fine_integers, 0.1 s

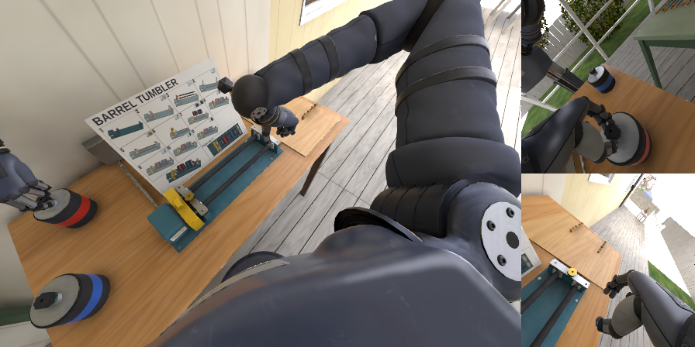R 426 -227 1016, 0 0 -100, 38 -92 0, 42, tips 15 18 124, 23 75 125, 6 75 125, -10 40 66, -22 39 60. L 537 429 960, 0 0 -100, 99 15 0, 20, tips 14 -25 124, 23 -63 125, 6 -58 124, -10 -43 56, -22 -41 51. Base. Camera 112 -31 1407, 47 -22 -85, -43 -90 0
42642,-22696,101562,-30782,-6111,57,4193,1492,1837,12434,2325,7515,12504,623,7544,12530,-978,4010,6572,-2154,3864,5958,53742,42898,96004,20449,23764,-16,2025,1393,-2535,12373,2336,-6283,12546,577,-5839,12430,-973,-4264,5605,-2167,-4102,5087,0,0,0

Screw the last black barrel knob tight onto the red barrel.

42674,-22568,101606,-30792,-6113,60,4178,1486,1863,12433,2339,7597,12556,620,7500,12521,-978,4012,6514,-2112,3868,5899,53800,43154,95934,20980,23370,-41,529,1664,-4284,11960,2205,-4995,12164,570,-5165,12148,-984,-4288,5594,-2129,-4104,5080,15,0,-6
